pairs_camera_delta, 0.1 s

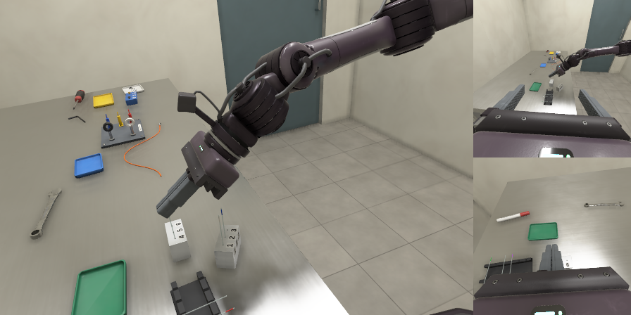R -108 77 484, -68 72 11, -32 -44 84, 0. L 88 54 40, -43 -18 89, 90 -20 40, 110. Camera 397, -9 -87 -49

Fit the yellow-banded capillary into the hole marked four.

R: position x=+1 y=+10 z=+5 grip=+2 | L: position x=+0 y=+0 z=+0 rotation rx=+0.0 ry=+0.0 rz=+0.1
